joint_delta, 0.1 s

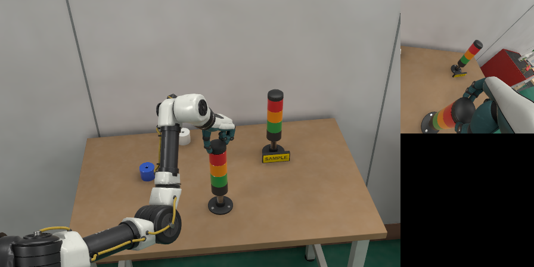R joints 53 41 82 13 -102 28, 528 -572 1084, 0 1 -100, 69 -73 0, 47, tips 15 15 124, 24 77 125, 6 78 125, -10 40 62, -21 39 56. Torso joints 325. Base. Camera -618 -554 2021, 79 2 -61, -2 -100 -6

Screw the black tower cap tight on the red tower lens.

R574406384245448681485t500512499i499493499m500492498r500500497l500500499
